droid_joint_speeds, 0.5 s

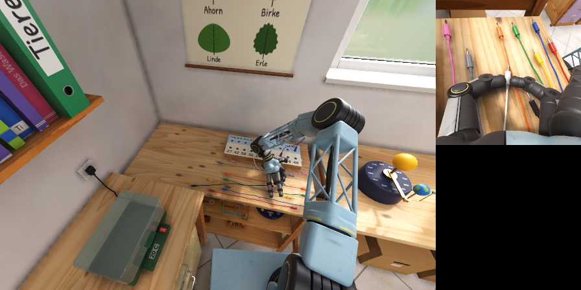R joints 23 69 32 94 115 -81 72, 622 -154 11, -44 -57 -69, -86 48 15, 6, tips 0 -16 158, 30 125 157, 0 12 160, -30 125 157. Torso joints 560. Base. Camera 21 207 933, 70 4 -72, 5 -100 0

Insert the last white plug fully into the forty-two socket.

[0.00, 0.00, 0.00, 0.00, 0.00, 0.00, 0.00, 1.00, 0.000, 0.025, -0.016, 0.000, -0.017, 0.013, 0.000, -0.043, -0.031, 0.000, -0.017, 0.013, 0.000, 0.000, 0.000, 0.000]
